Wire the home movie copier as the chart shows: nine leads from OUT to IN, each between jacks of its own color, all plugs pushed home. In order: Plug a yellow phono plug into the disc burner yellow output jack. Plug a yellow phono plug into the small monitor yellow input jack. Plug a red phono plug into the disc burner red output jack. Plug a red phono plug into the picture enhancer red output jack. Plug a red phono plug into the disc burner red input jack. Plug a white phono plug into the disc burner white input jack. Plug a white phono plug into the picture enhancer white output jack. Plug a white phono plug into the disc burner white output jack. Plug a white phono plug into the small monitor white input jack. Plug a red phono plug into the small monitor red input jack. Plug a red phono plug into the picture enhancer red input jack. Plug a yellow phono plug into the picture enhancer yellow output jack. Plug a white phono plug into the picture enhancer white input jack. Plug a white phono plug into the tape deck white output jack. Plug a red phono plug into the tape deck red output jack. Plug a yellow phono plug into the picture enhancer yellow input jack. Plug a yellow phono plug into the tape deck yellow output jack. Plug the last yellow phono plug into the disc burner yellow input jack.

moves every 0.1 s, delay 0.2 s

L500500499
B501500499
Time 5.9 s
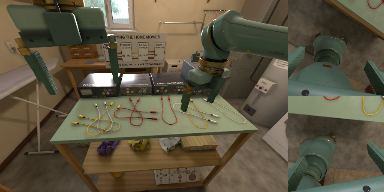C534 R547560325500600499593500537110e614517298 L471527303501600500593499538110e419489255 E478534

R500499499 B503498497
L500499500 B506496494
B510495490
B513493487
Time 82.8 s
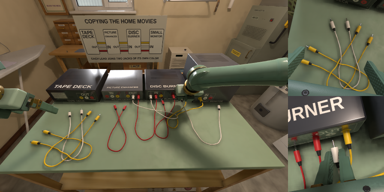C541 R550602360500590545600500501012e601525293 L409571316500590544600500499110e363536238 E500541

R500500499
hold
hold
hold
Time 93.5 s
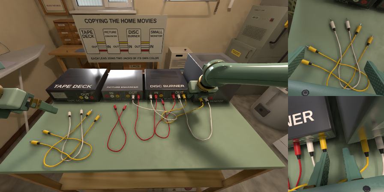C541 R558596359500589545600499500026e607524289 L409571316500590544600500499110e363536238 E500541

R450501503500500500500
R457504502
R466506500
R478506499
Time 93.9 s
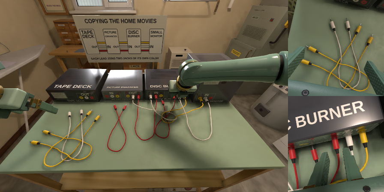C541 R535597361501590544600499500026e592524298 L409571316500590544600500499110e363536238 E500541

R488505499
R495503499
hold
R500499500
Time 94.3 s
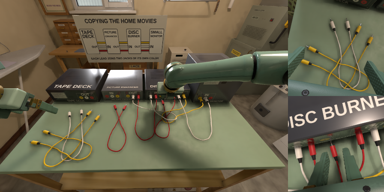C541 R529599361500589545600500500026e587525301 L409571316500590544600500499110e363536238 E500541

hold
R500501500500500500496
R499508501500497500500
R498515503500495500500
R497522504500494500500
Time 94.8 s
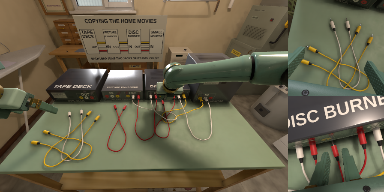C541 R528599361500589545600500500022e587526301 L409571316501590544600500499110e363536238 E500541

R497524503500494500500
R498519502500496500500
R499512500e498505501
R500506499
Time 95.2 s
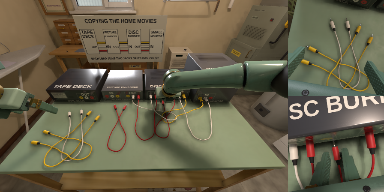C541 R527609362496590544600500509022e586533302 L409571316500590544600500499110e363536238 E500541

hold
hold
R501499500500500500478
hold
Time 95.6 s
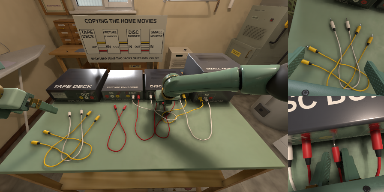C541 R527611362496590544600500509022e586533302 L409571316500590544600500499110e363536238 E500541

hold
hold
R500499499
R500494498
R500488496
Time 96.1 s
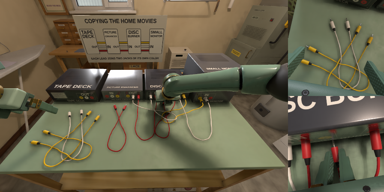C541 R527611362496590544600500509012e586533302 L409571316500590544600500499110e363536238 E500541

R501478493
R504471491
R512467493
R522470497
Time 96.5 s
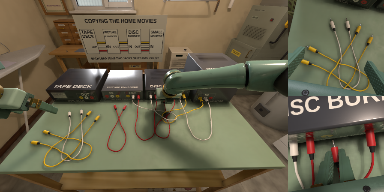C541 R528601360496589545600500509012e589528301 L409571316501590544600500499110e363536238 E500541

R535479499500501500500
R544489499500502500500
R550495496500503500500e535498479
R552498493e537500475
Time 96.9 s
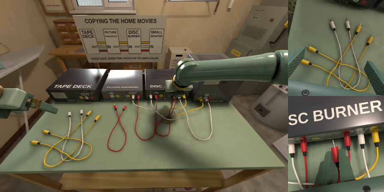C541 R541594359496589545600500508012e600524294 L409571316501590544600500499110e363536238 E500541

R553499489500502500500e537501472
R553500488500503500500
R553500491
R552500496500502499500
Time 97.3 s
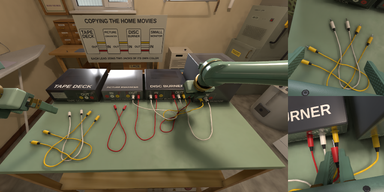C541 R562593356497589545600501505012e615524283 L409571316501590544600500499110e363536238 E500541

R551501498500503499500
R548503498
R539507498500502500500
R529512499
